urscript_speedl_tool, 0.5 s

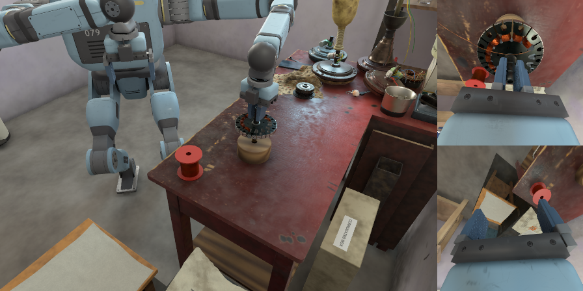R -233 340 710, 0 100 0, 98 0 19, 94. L 112 468 712, 0 100 -1, 80 0 -60, 16. Camera 624, 0 64 77, 100 0 0

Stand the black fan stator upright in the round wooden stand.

speedl(in_tool([0.000, 0.000, 0.000, 0.00, 0.00, 0.00]), a=5) # right
rq_move(0) # right
speedl(in_tool([0.000, 0.000, 0.025, 0.00, 0.00, 0.00]), a=5) # left
rq_move(255) # left
